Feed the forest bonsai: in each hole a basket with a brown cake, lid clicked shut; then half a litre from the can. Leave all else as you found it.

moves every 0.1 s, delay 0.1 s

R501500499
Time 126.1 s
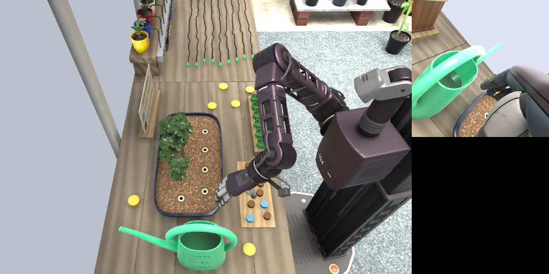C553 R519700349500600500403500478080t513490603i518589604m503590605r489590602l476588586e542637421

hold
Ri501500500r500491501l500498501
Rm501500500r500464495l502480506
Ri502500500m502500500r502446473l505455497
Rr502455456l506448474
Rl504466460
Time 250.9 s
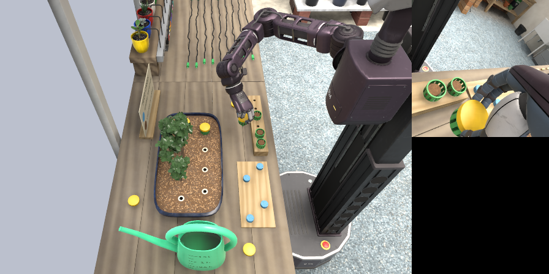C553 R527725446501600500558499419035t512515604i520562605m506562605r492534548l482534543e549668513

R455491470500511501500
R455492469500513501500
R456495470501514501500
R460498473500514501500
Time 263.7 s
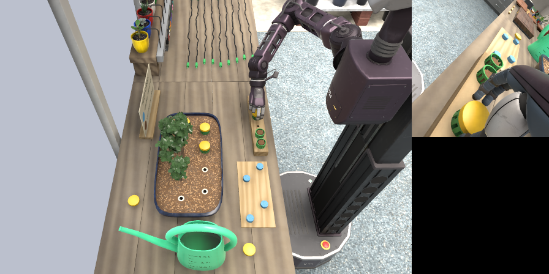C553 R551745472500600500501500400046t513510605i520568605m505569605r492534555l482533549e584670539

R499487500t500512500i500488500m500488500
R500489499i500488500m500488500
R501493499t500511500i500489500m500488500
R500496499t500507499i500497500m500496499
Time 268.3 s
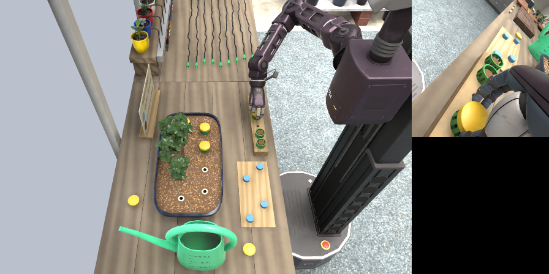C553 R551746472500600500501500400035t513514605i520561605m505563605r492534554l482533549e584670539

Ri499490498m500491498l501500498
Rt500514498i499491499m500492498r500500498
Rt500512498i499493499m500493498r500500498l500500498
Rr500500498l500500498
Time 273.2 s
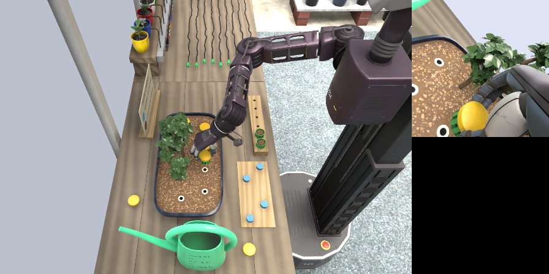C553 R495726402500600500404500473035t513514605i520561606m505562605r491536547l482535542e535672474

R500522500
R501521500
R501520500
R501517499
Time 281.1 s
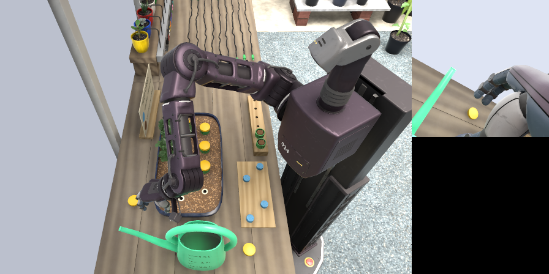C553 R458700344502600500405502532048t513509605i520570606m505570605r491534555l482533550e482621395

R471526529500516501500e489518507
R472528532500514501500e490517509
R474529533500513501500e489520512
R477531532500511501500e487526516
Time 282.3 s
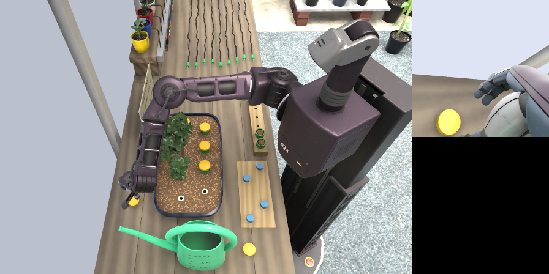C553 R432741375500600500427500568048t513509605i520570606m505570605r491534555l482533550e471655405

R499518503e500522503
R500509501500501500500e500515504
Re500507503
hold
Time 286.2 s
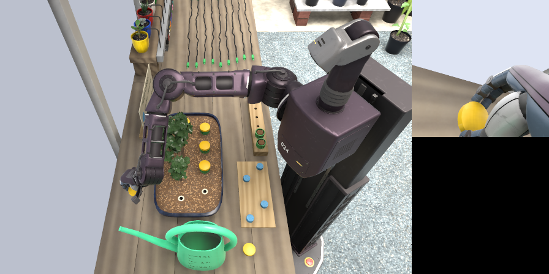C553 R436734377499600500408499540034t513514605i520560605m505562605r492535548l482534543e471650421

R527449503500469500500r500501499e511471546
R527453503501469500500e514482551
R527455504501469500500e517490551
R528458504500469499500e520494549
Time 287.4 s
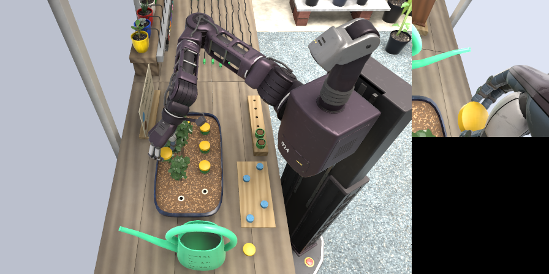C553 R469690384499600500437499423034t513514604i520560605m504562605r492536547l482535543e493645469

R526491508500470499500
R522495508501473499500
R518499507501477500500
R513501506500483500500
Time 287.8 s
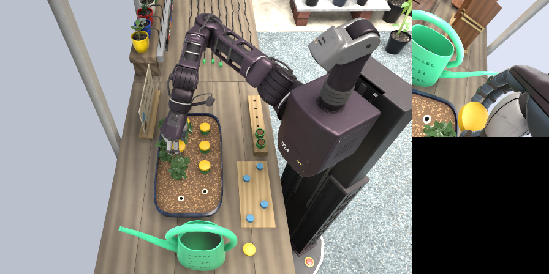C553 R478687388499600500470500405034t513514604i520560605m504562605r492536547l482535543e498649475

R509502504500488499500
hold
R502500499
hold
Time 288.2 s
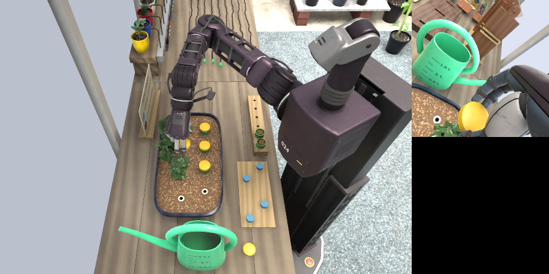C553 R480688389500600500480500402034t513514604i520560605m504562605r492536547l482535543e499650476

hold
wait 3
R500501499
hold
R500500499
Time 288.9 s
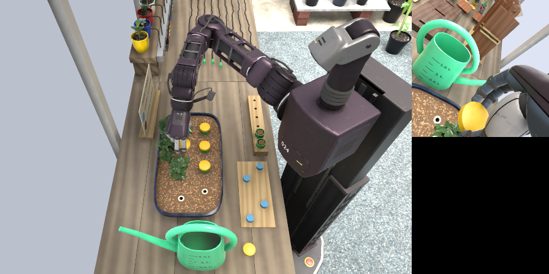C553 R480688389500600500480500402034t513514604i520560605m504562605r492536547l482535543e499650476

hold
hold
B496500497
B486501490
B472502479
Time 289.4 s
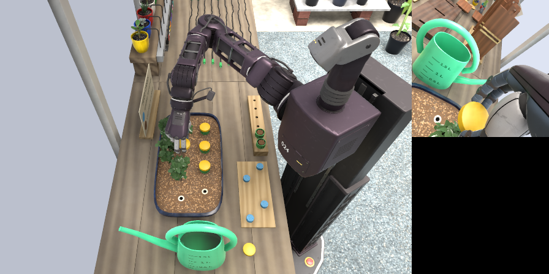C553 R481688391501600500479501402034t513514604i520560605m504562605r492536547l482535543e502650478

R506498502500500501500 B459503469
B449504461
B443505456
B441506455
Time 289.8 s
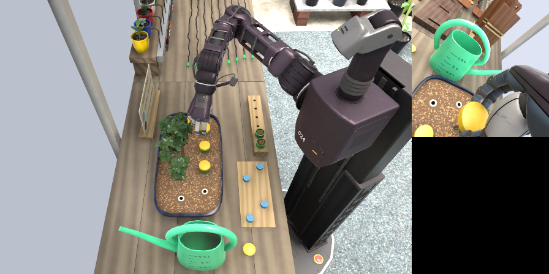C553 R502688412500600500468500405034t513514604i520560605m504562605r492536547l482535543e531650495

B443506457
B450505461
B459503468
B472502478
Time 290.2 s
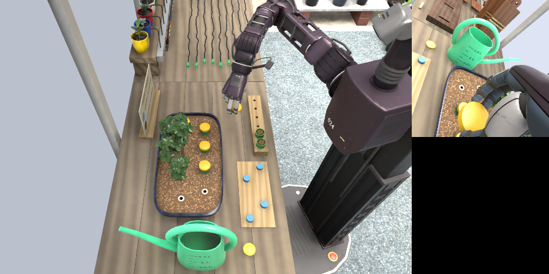C553 R526687430500600500457500410034t513514604i520560605m504562605r492536547l482535543e564650510

B486501489
hold
hold
hold
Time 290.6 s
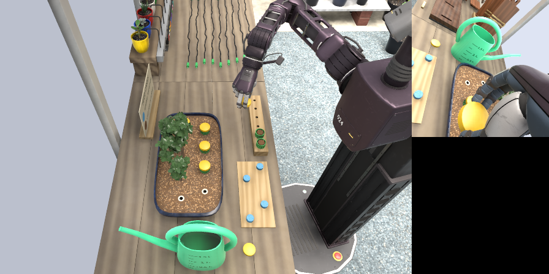C553 R528688432500600500456500410034t513514604i520560605m504562605r492536547l482535543e569650511

hold
hold
hold
hold
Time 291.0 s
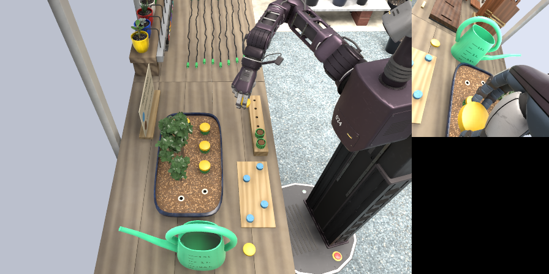C553 R529688433500600500456500410034t513514604i520560605m504562605r492536547l482535543e569650512

R503500500500495500500
R506501502500489500500
R507501503500482500500
R506501501500476500500
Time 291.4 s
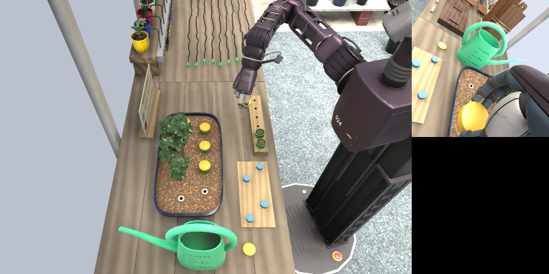C553 R530688434500600500468500405034t513514604i520560605m504562605r492536547l482535543e570651512

R504501500500472500500
R503501499500471500500
R504503499500470500500
R506505500500470500500
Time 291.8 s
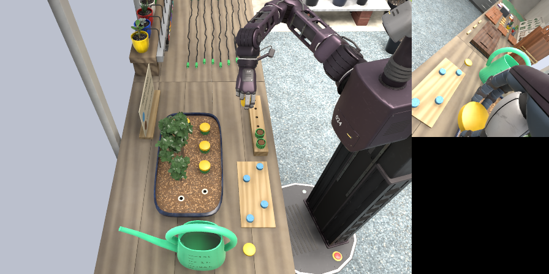C553 R532689434500600500508500400034t513514604i520560605m504562605r492536547l482535543e566649510

R508508501500471500500
R511512503500471500500
R517521507500471500500e494499496
R522530511500472500500
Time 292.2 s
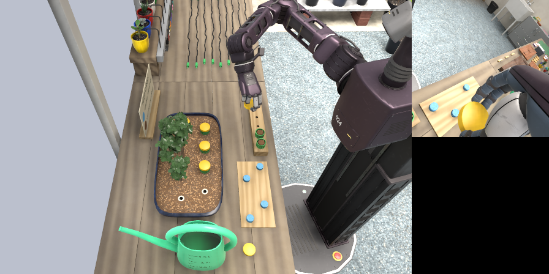C553 R536694436500600500547500412034t513514604i520560605m504562605r492536547l482535543e562648508

R525539516500479500500
R526547519500486500500
R524551518501492500500
R521553516501494501500
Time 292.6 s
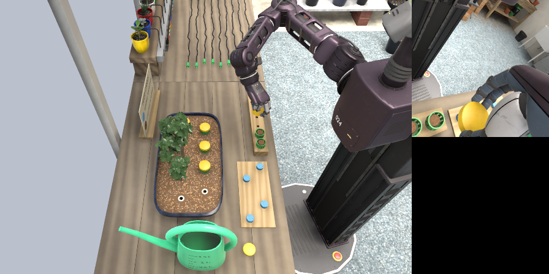C553 R546712443501600500566499424034t513514604i520560605m504562605r492536547l482535543e566654510

R516549511501495501500
R511543507500495500500
R506531503500496500500
R503522502500497500500
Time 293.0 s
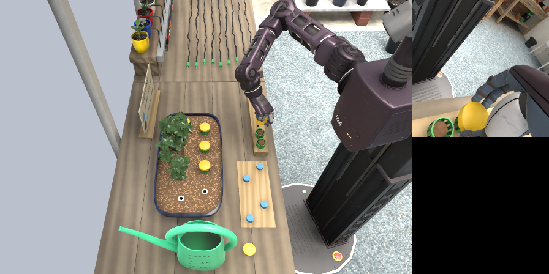C553 R551730447501600500571500429034t513514604i520560605m504562605r492536547l482535543e565657510

R501511500e498504498
Re501504500
hold
hold
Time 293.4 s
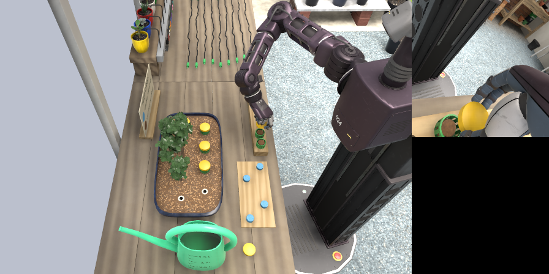C553 R551733447500600500572500430034t513514604i520560605m504562605r492536547l482535543e565659509

hold
hold
hold
R500499499
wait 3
R501510499
R502519500
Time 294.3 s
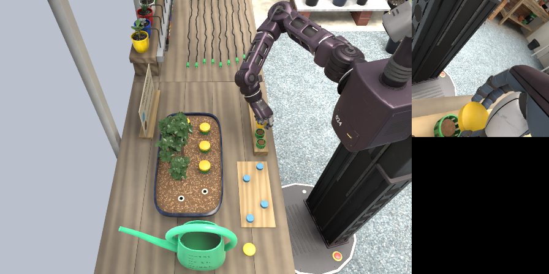C553 R551734447500600500571500430034t513514604i520560605m504562605r492536547l482535543e564659509

R502523500
R502521500500499501500
R502517500
R501513499
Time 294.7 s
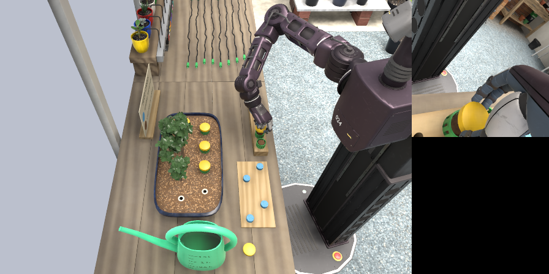C553 R552742448500600500572500431034t513514604i520560605m504562605r492536547l482535543e561661507

R500509499
R500506499t500513498i499495499m501493498
R501503499t500504500i500498500m500497500
Rt500499500i500501500m500501500
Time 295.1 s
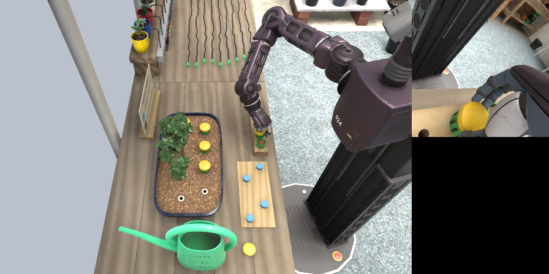C553 R552745448500600500572500431035t513513605i520560605m505562605r492536547l482535543e560662506

Rt500497500i500503500m499503500
Rt500496500i500505500m500505500
Rt500496500i500508500m500506500r500500503l500499503
Rt500499500i500506500r500499503
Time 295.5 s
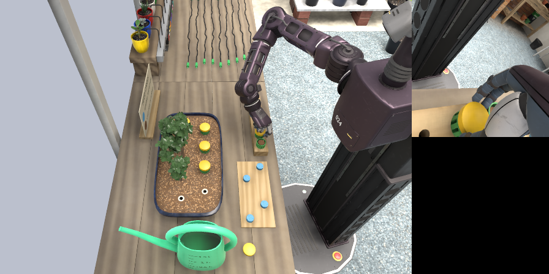C553 R552745448500600500572500431042t513510605i520564605m504565605r492536547l482535543e560662506

R500500499m501502500r500498506l501498505
Rr500499504l500499502
Rt500501500
Rr500500502l500500501
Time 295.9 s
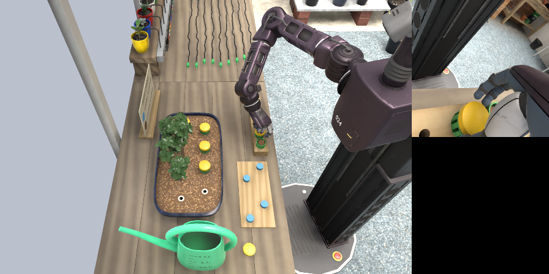C553 R552746448500600500572500431046t513510605i520569605m505569605r492534553l482533547e560662506

hold
Rr500500502
Rl500500501
R500496499t500504500i500498500m500498500r500500501l501500502
R499491499t501510499i499495500m500495499r500500499l501500501
R499488499t500510500i500489500m500490500r500500501l500500501
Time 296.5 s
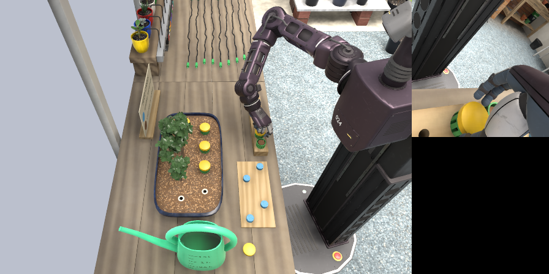C553 R551744448500600500572500431041t513513605i520567605m505567605r492534555l482533549e560661507

R500488499t500511500i500488500m500488500l500500501
R500492499t500508498i500495499m500496499r500500501
R500496499t503530489i498486496m499487495r500500498l500500499
R500500499t500504499i500497499m500497499r500499500l501500500
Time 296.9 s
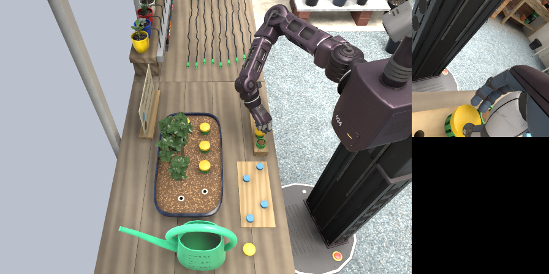C553 R551741448500600500572500431015t513529602i519555604m505556603r492534555l482533550e562661508

R501503499t502520492i499487496m499488496r500500498l500500499
R501505499t498486505i501504502m500503503r500500501l500500501
R500507499t501507498i499496500m500496500r500500499l500500499
R500508499t499485505i501506502m501506503r500500501l500500501
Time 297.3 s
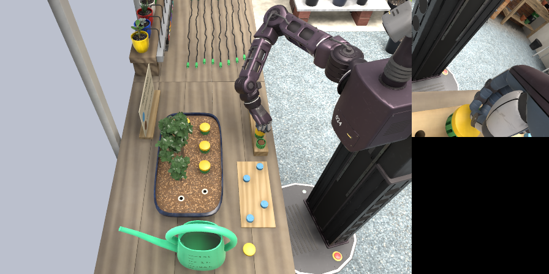C553 R551742447500600500572500431004t513534602i519551604m505551604r492534555l482533550e561661507

R500508499
R500510500t499487504i501505502m500505502
R500512501t498485504m500505502
R500512501t498483504m500506503
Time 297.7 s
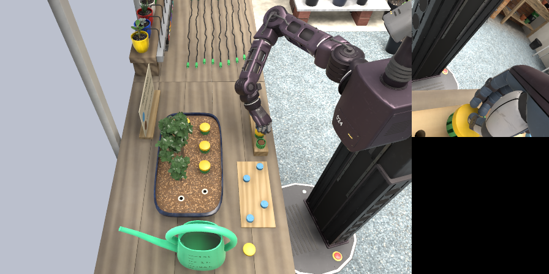C553 R551743447499600500572500431006t514534601i520555606m505551603r492534555l482533550e560661507

Rt498481505
R499509501t498479505m500507504
R499504501t498478505i500499499m501508504
R499499501t498462502i500512499m500522503
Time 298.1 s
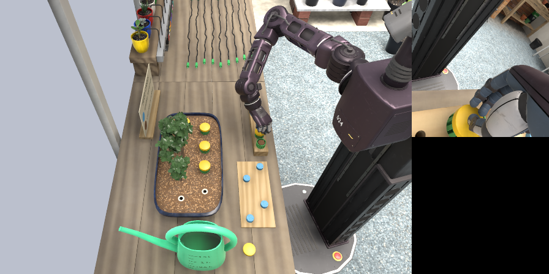C553 R552743447499600500572500431010t513532602i520555606m505555606r492534555l482533550e561661507

R498496501t499456500i500515500m500526500
R498496500t500458497m500513499
R500495498t500497499m500501498
R501496498t500514501m500494499
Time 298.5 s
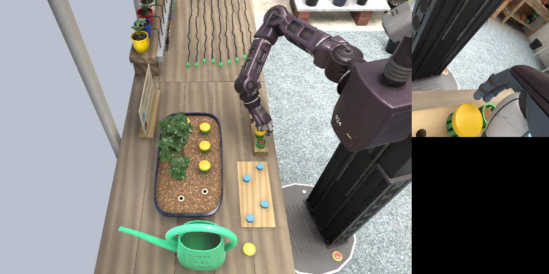C553 R551741448500600500572500431069t512490603i520569606m505574606r492534555l482533550e562661508

Rt500518502
hold
Rt501505500
hold
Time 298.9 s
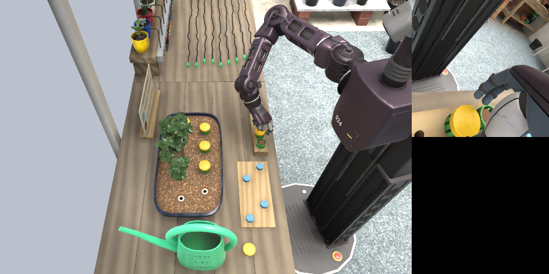C553 R551741448500600500572500431049t513508604i520569606m505570605r492534555l482533550e562661508

hold
R501504499
R501508499501501499500
R500510499
R500509499
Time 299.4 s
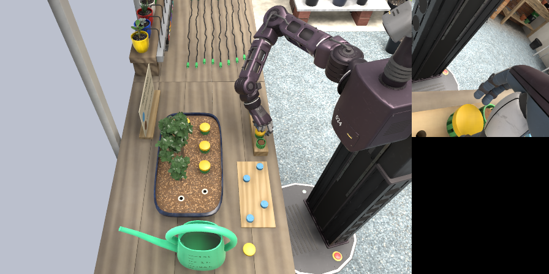C553 R551743448501600501571500430048t513509604i520569606m505570605r492534555l482533550e560662507

R500507499
R501505499
hold
hold
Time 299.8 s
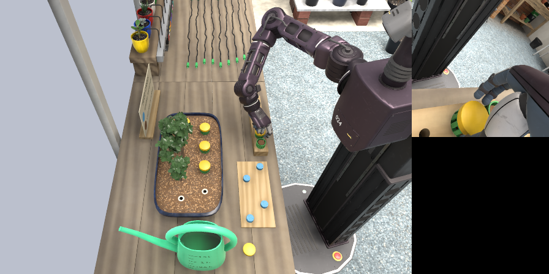C553 R551746448501600501571500430048t513509604i520569606m505570605r492534555l482533550e560662506

hold
Rt500505500i500496500m500495500
hold
Ri500495500m500495500
Rt500504500i500494500m500495500
Rt500504500i500494500m500495500
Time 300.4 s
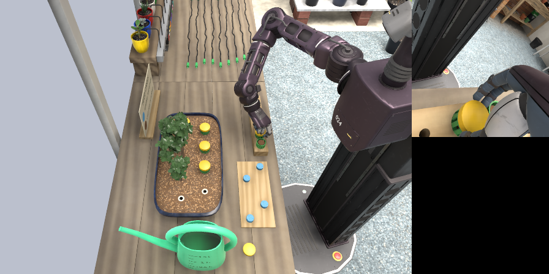C553 R551746448501600501571500430039t513513605i520564606m505565605r492534555l482533550e560662506

Rt500499500i500493500m500499500
Rt500503499i500497499m500499499
Rt500510499i499496499m500496499r500500499l500500499
Rt501518497i499494498m500493498r500500497l501500498
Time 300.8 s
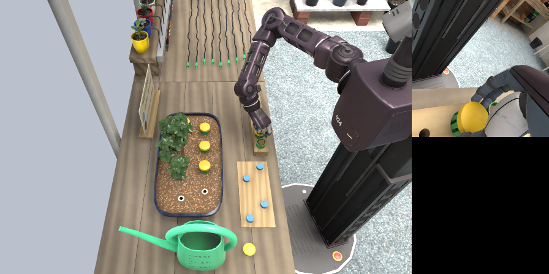C553 R551746448501600501571500430036t513513604i520561606m505563605r492534555l482533550e560662506

Rt501513498i499495499m500495499
Rt501513498i499493499m500494499l501500498
Rr500500498l500500498
Rm500493498r500500498l500500498
Rt501513498r500500498l500500498
Rr500500498l500500498
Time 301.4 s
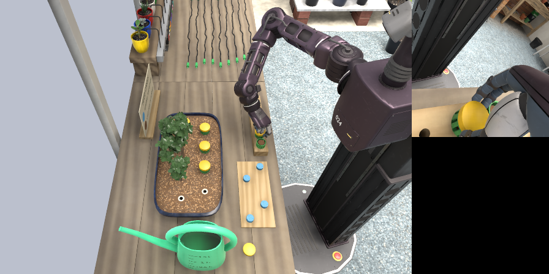C553 R551746448501600501571500430035t513514604i520561606m505563605r492534551l482533546e560662506

R500499499t501514497r500500498
R500492499t501515497i499492498m500493498r499500498l500501498
R500483499
R501474499r500501498
R501470499t501516497m500492498r500501499l500501499
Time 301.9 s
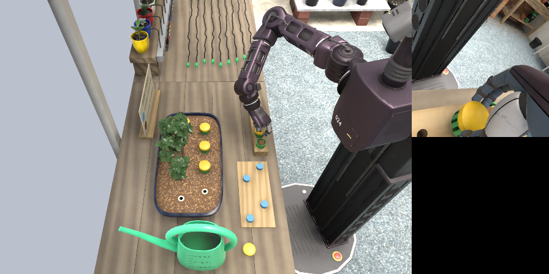C553 R551741447500600501571500430035t513514604i520561605m505563605r491534549l482534544e562661508

R501479499
Rt501517497r500501499
Ri499491499
Rr500501499
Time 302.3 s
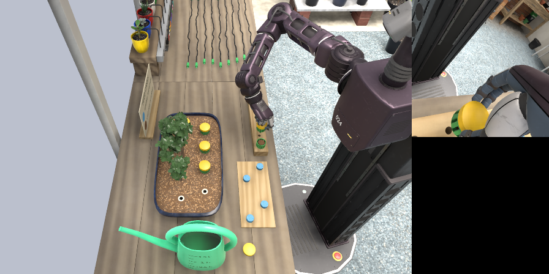C553 R551734448500600501571500430035t513514604i520561605m506563605r492535547l482535543e565660509

Ri499491498m499491498
hold
hold
hold
